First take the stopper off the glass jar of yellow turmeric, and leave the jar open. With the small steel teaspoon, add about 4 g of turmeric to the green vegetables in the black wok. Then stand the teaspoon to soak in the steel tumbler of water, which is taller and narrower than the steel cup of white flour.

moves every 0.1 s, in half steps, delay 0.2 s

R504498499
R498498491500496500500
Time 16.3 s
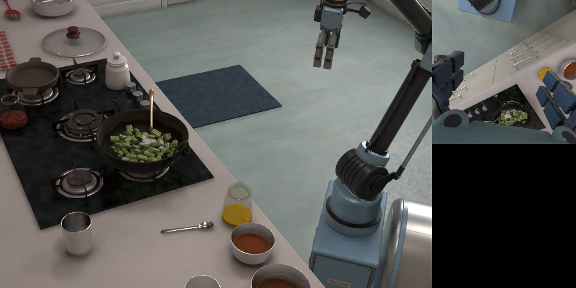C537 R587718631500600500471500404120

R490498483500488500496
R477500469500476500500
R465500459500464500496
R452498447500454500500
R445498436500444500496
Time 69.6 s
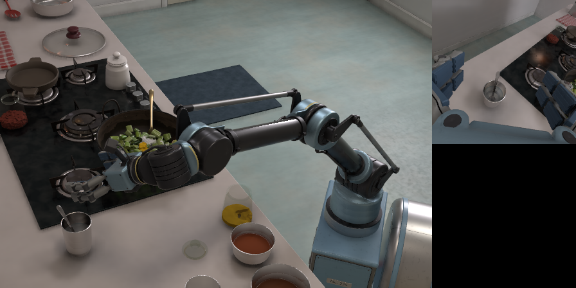C537 R436750529420546539544500590119

hold
hold
hold
hold
hold
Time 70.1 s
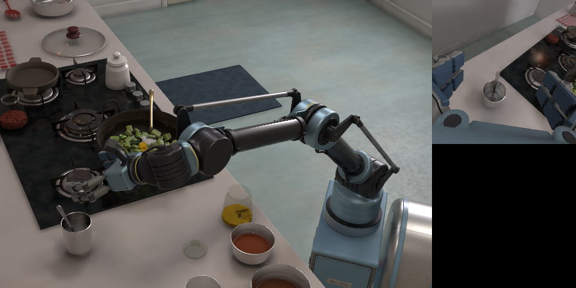C537 R436750529420546539544500590119

hold
hold
hold
hold
hold
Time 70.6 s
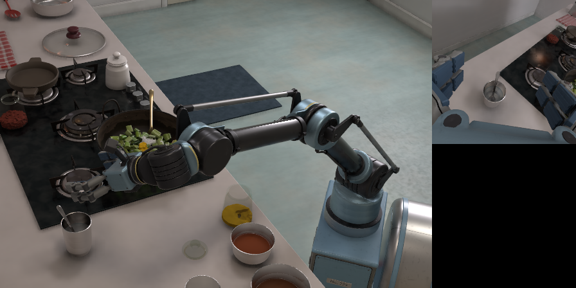C537 R436750529420546539544500590119

hold
hold
hold
hold
hold
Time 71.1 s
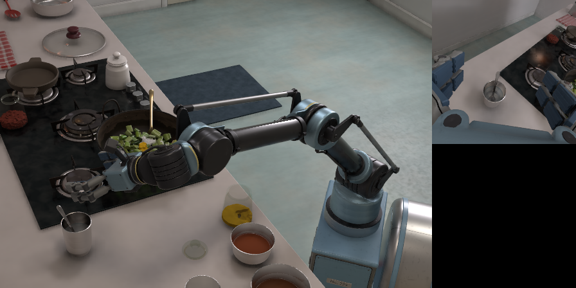C537 R436750529420546539544500590119

hold
hold
hold
hold
hold
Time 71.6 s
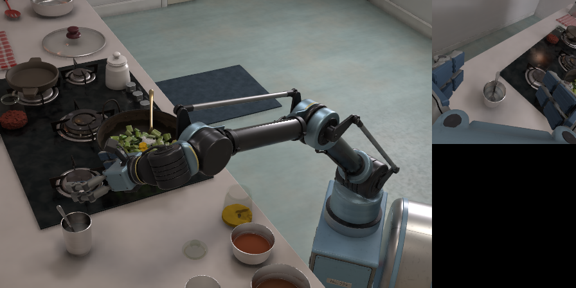C537 R436750529420546539544500590119

hold
hold
hold
hold
hold
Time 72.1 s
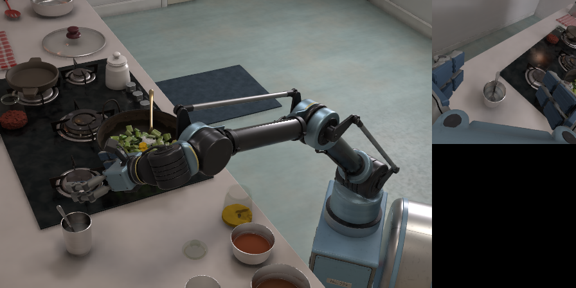C537 R436750529420546539544500590119

hold
hold
hold
hold
hold
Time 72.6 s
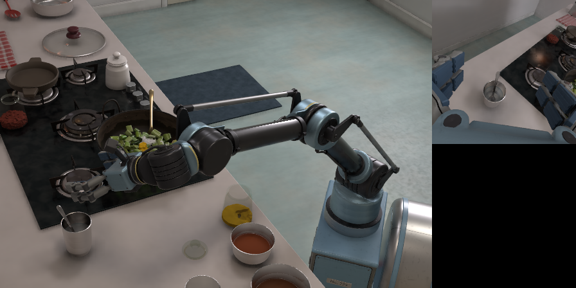C537 R436750529420546539544500590119

hold
hold
hold
hold
hold
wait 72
done
